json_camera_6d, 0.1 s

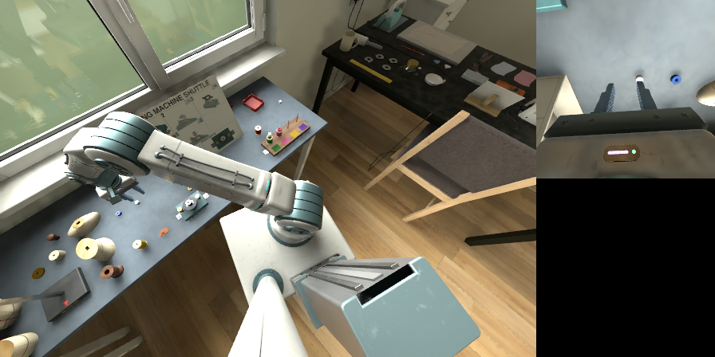R -546 68 737, 0 42 91, -74 61 -28, 38. Base. Camera 764, 0 -43 -90
{"arm": {"position": [-0.546, 0.068, 0.737], "rotation": [0.669, 0.674, -0.314, -0.744, 0.605, -0.284], "gripper": 0.038}, "base": [0.000, 0.000, 0.000]}

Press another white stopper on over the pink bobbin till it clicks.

{"arm": {"position": [-0.569, 0.080, 0.734], "rotation": [0.669, 0.676, -0.310, -0.744, 0.604, -0.288], "gripper": 0.038}, "base": [0.000, 0.000, 0.000]}
